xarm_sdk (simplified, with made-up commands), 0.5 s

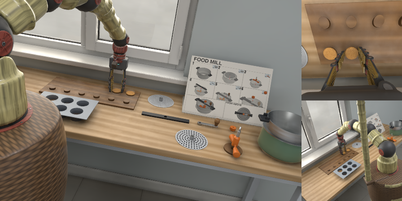R 783 232 31, -1 0 -100, -47 89 0, 48. Base. Camera -222 -603 668, 76 46 -47, 57 -81 13
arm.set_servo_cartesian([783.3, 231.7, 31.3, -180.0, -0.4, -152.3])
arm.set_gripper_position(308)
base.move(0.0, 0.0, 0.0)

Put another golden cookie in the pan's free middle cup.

arm.set_servo_cartesian([771.4, 232.4, 60.5, -180.0, -0.3, -152.3])
arm.set_gripper_position(295)
base.move(0.1, 0.0, 0.0)
